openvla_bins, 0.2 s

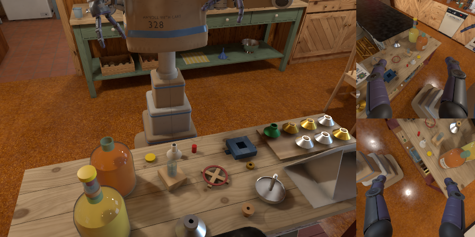R -255 -311 970, 35 86 37, -36 48 -80, 126, tips 0 -74 146, 0 74 147. L 165 -398 931, -51 83 -24, -85 -43 31, 126, tips 0 75 146, 0 -74 147. Base. Camera 1549, 1 -78 -63

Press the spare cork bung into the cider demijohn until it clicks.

128 128 128 128 128 128 255 128 128 128 128 128 128 128 128 128 128 128 128 255 128 128 128 128 128 128 128 128 128
